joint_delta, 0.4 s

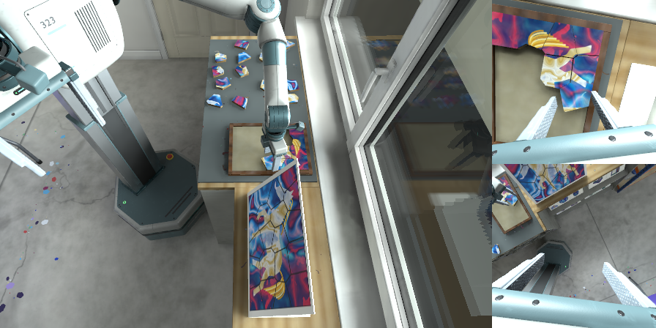R joints 130 50 -99 118 -57 98 -112, 458 -252 561, 0 0 -100, 0 -100 0, 128. L joints 75 31 -107 79 -99 64 105, 656 218 48, 0 0 -100, 80 -60 0, 76. Torso joints 935. Base. Camera 905 -302 1004, -29 40 -87, 81 58 0

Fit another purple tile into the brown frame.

L516649483694447502575500 B500500500
